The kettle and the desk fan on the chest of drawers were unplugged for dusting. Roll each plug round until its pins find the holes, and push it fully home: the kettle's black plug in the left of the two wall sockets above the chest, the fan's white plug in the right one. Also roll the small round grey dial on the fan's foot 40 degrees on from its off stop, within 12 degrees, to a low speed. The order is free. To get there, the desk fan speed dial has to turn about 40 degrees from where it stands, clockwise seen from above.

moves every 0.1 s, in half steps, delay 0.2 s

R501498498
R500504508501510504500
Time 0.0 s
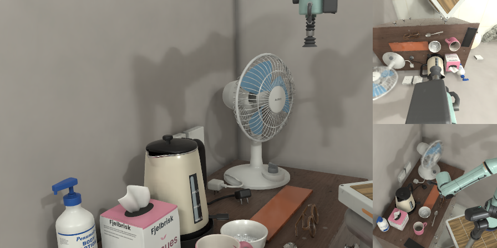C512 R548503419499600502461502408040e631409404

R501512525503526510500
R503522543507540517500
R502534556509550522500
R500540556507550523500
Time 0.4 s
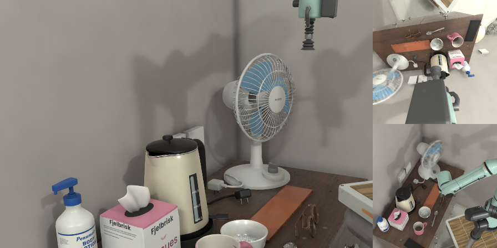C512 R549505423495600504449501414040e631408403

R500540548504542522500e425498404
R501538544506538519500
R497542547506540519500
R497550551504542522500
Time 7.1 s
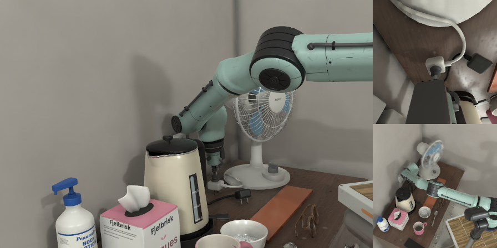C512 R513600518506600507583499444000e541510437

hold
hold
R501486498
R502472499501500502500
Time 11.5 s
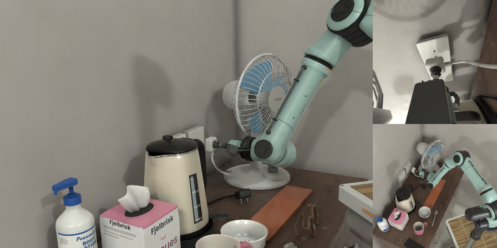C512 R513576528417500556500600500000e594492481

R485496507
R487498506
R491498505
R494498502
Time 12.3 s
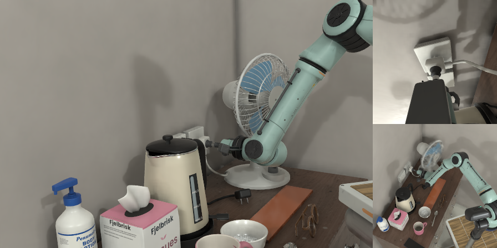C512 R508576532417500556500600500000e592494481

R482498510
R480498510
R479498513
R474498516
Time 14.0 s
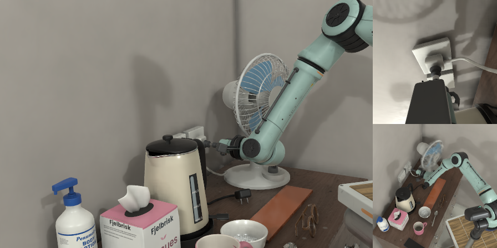C512 R508576531418502557500600497040e592494481

R504532465453502483500
R508530464450504480500
R513524467451506477500
R514516469453508477500
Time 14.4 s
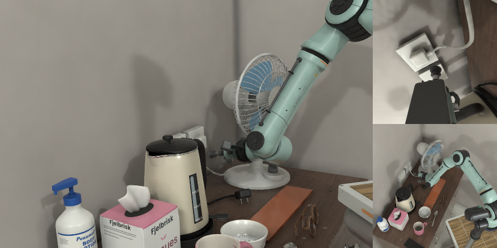C512 R511583524420526553510594468040e593488480

R516510470455510474500
R519504471456514472500
R519500471458516471500
R517500468460518470500
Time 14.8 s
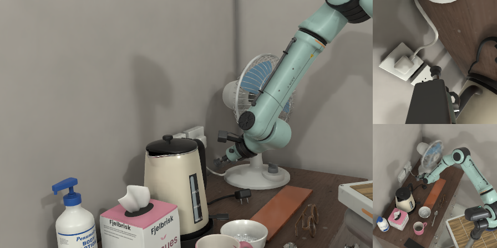C512 R514587517431558543522574436040e591478476

R515500466463520467500
R512500465465522467500
R510500465467524466500
R512500469471526465500
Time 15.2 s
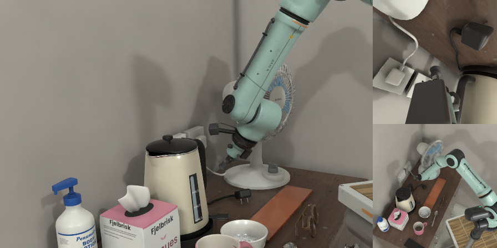C512 R518588510453583530524545414040e577467463

R513502473474528462500e411526412
R514504479474528462500e430538435
R517506488476528463500e448548459
R521508494476530463500
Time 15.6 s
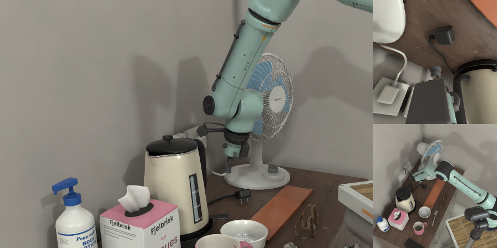C512 R520588503482597516513518403040e555468442

R523506499474528464500
R522504504476524468500
R520502504480520477500
R515502502485514484500
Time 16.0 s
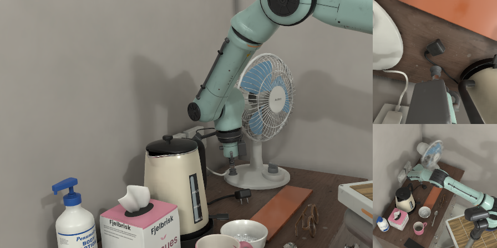C512 R524590503510599497494498400040e547479437

R511500501491506490500
hold
R501498498
hold
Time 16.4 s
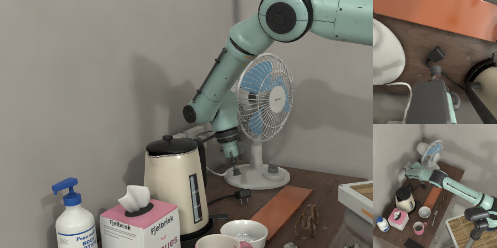C512 R527591503520597487485490402040e547486441

hold
hold
R502498499
R504498499
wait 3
R507520496498504501460
R512542492498506501500
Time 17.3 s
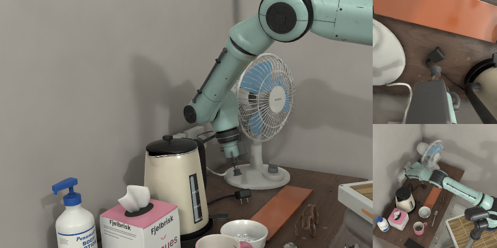C512 R527591503520597487485490402040e547486442

R510540493498504501500
R508526493
R506518494
R503512491
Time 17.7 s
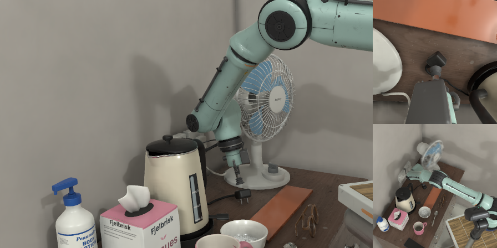C512 R529598502520597485482488402000e547491443

R502506487
R502504487
R502502491
hold
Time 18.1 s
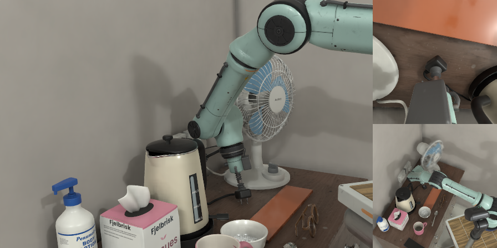C512 R530601501520597484482488402000e546492443

hold
hold
R501484498
R501468498502498499500
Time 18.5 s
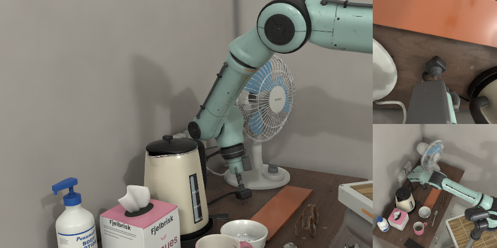C512 R530601500520597485482488402000e546492442

R502462501507488502500
R503464503511476507500
R504462505518464511500
R506460506521454514500
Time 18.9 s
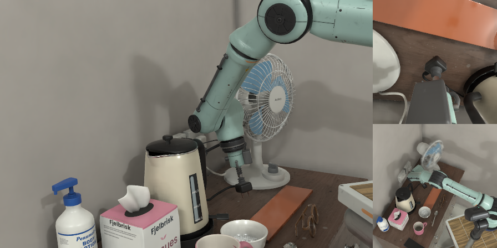C512 R530596500519598489489491401000e546487440

R507462508522446516500
R507464508520442517500
R505470509518440519500
R505476509518440519500
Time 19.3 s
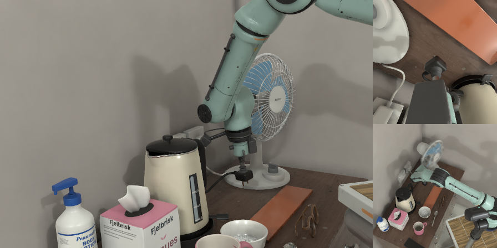C512 R531588502508599509526507404000e548474435

R504482507520440517500
R502484508522438516500
R500490506524440516500
R500494506527440513500
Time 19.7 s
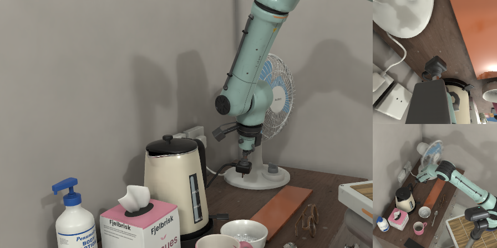C512 R531583504487596523564526428000e556462438

R495496506532440509500
R492496502536444508500
R488498502541446504500
R485498500544448501500e478514488
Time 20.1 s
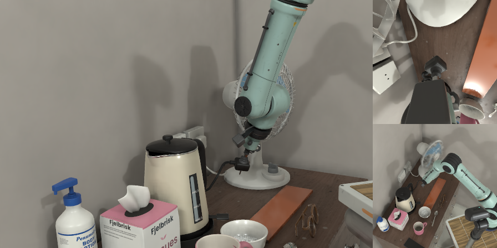C512 R531582505466588533586543472000e566457447

R481498499548450498500e458522473
R479496500551454495500e449530463
R477494499552456493500e443536457
R472492498554458492500
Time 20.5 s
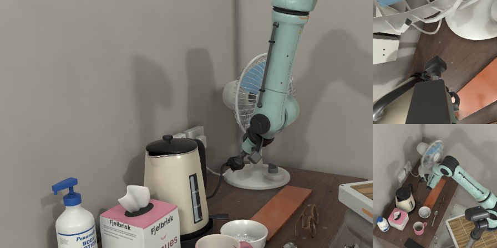C512 R527582506451575545587544523000e562460445

R470490497556460491500
R469490495555460489500
R467488495557462489500
R466486498557464489500
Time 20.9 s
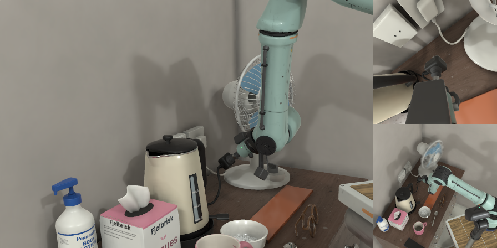C512 R521581506439558555575519563000e550468435

R467488495559466488500e457562455
R469490495562468490500e459570454
R470490497562470490500e464574459
R472490498562474490500e469576461
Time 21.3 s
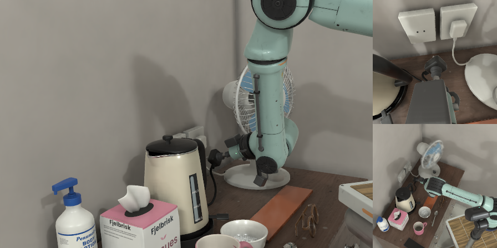C512 R513578505428538558554479581000e540480425

R475492499564480489500e473580460
R477494499565486489500
R479496498562490490500
R482496501554494492500
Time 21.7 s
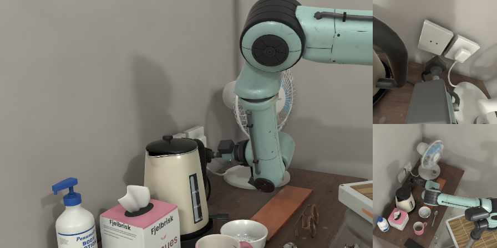C512 R507577505420517557536437569000e533497416

R479496506538496495500
R478498509522498497500
R488498508
hold
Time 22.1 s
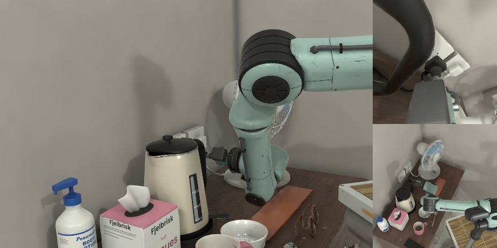C512 R502576506417501556529415544000e530511411

hold
R501498498
R499498498
R491500505503500497500
R483502513505500496500
R481502514503500497500
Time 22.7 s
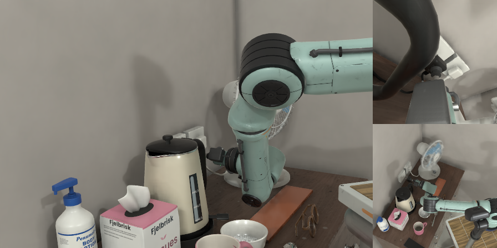C512 R501576507417500556529414542000e531513411

R483500512
R488498508
R489496505
R489496505
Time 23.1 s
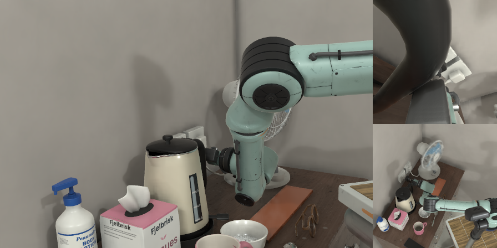C512 R497577510418500557527413540000e531514413

R491498505
R497498503
hold
hold
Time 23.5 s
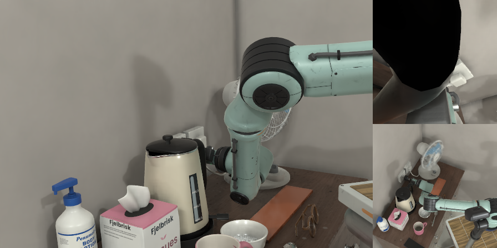C512 R494577511417500556527413540000e531514414

R495496504
R490494507
R485494511
R479494515
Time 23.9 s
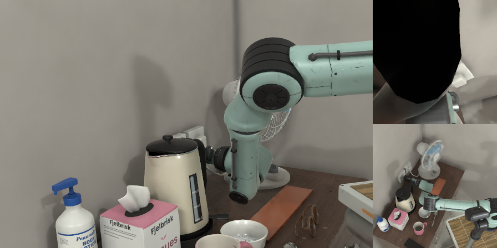C512 R494577512417501556527413540000e531514414

R479494515
R476494516
R472496517
R472496517
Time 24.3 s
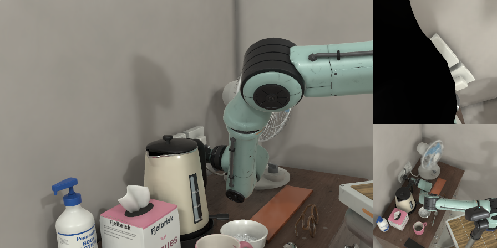C512 R492576514417501556527413540000e532515415

R473494514
hold
hold
R475498514
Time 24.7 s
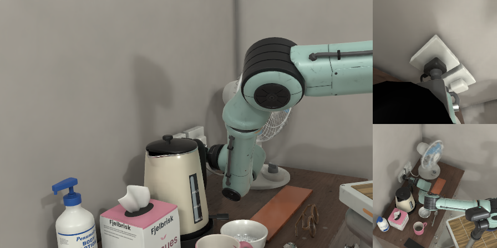C512 R491576515418501557527413541000e532515416

R475498514501498502530
R484498509
R494498502
R503498495
R512498490e497506490
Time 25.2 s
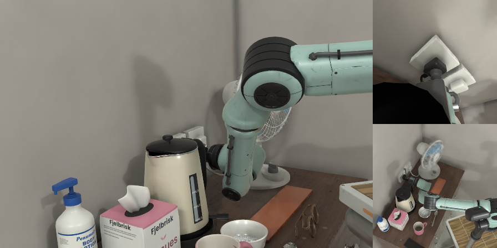C512 R490576515418501557527413541040e532514416

R524498482
R537500478497500503500
R548502487478504511500
R554506500460506519500
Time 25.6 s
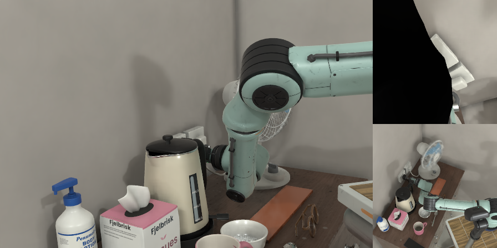C512 R493576513417501556527413541040e531515414

R562508511445510525500
R567510513438512529500
R569510513435514532500
R569512513435516532500e531450562
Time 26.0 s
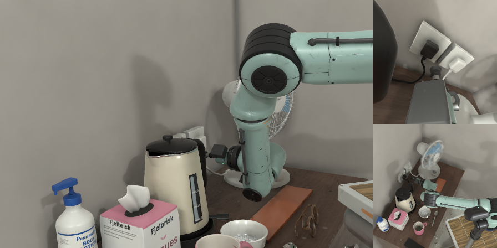C512 R505578512420506560540432561040e533507419

R569512513436516532500e536454562
R569512513436516532500e544454568
R569510515436518532500e550454568
R569510515436522532500
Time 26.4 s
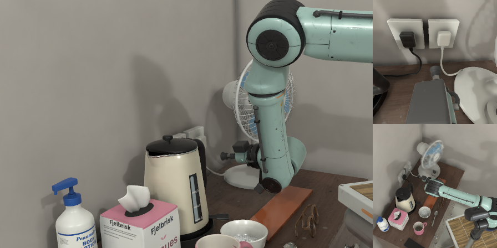C512 R520581515425517563560480577040e540495433

R567508515439522533500
R568508517439524533500
R566508518438526531500
R566506518440526531500e571464556
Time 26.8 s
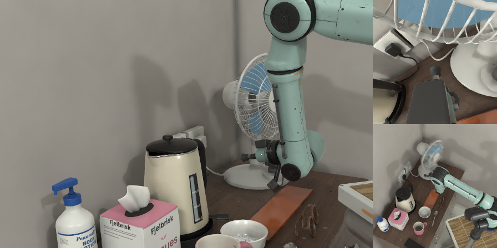C512 R536584519429529564570533563040e553485449

R567506520440528531500e574468553
R565506520440530531500e581468553
R565506520442532530500e586472549
R565506520442532530500e587474545
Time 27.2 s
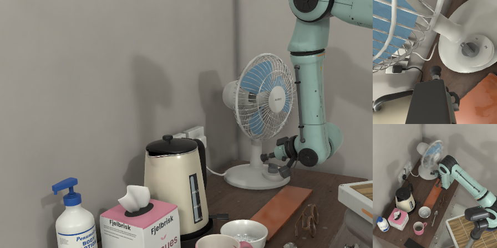C512 R550586523433542562566571523040e569477462

R562506519445532527500
R557506516451530525500
R545504511460524520500
R534502509471518513500
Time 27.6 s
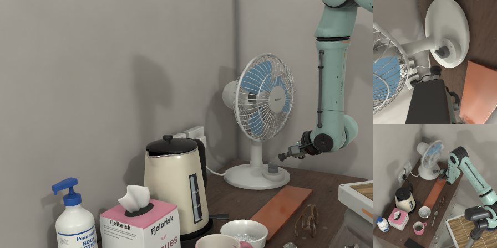C512 R565588528438553557547584473040e588471472

R516500504485510507500
R504498501
hold
hold
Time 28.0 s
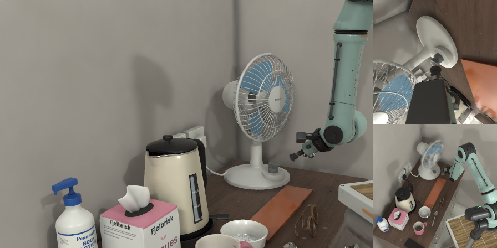C512 R572589530439559553532580449040e599469476

hold
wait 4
R480502508
R460506519
R454508520e472518496
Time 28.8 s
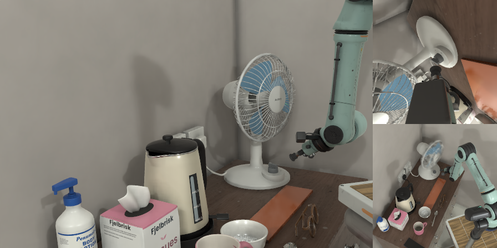C512 R572589531439559553532580449040e600469476

R460508519e472520498
R472510511e481518499
R485512505
R494514500
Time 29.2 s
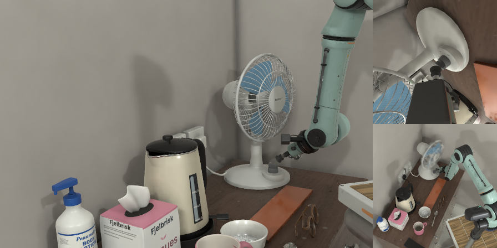C512 R562592535439559553532580449040e594473475

R497512497
R496510493
R493510492
R491506492
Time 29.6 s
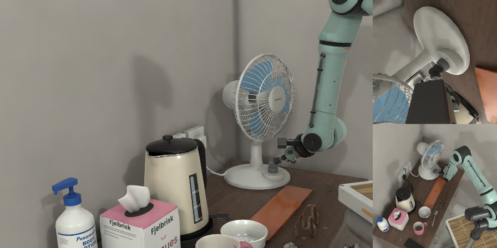C512 R561595536439559553532580449040e593476476

R491506492
R489506491
R489504493
R489504493
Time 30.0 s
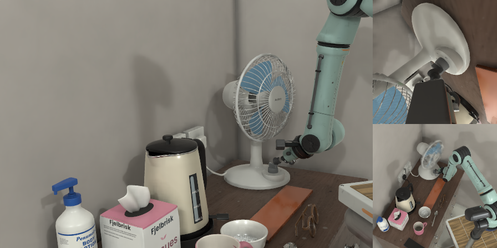C512 R559595535439559553532580449040e592477476

R489506493
R490506495
hold
hold
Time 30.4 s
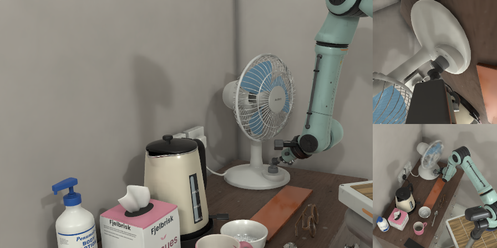C512 R558595534439559554532580449040e591477476

hold
hold
hold
hold
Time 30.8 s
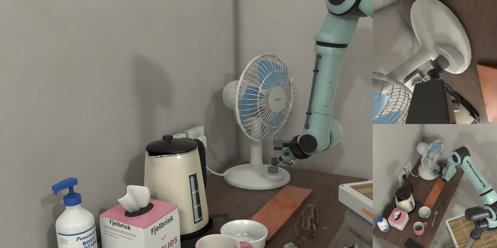C512 R558595534439559553532580449040e591477475

hold
hold
hold
hold
